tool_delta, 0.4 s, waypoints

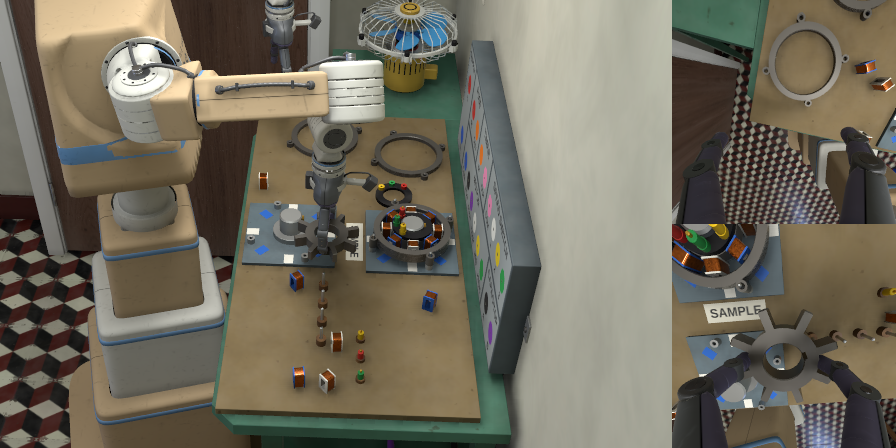R 16 1117 1239, 0 100 -1, -14 -1 -99, 71, tips 0 -44 146, 0 43 146. L -90 1062 1688, 0 100 0, 26 0 -97, 126, tips 0 75 146, 0 -74 147. Base. Camera 2049, 2 66 75, 100 -3 0

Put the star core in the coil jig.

R465465500501500432485t500549482i500434465 L500500500500500500500 B500500500
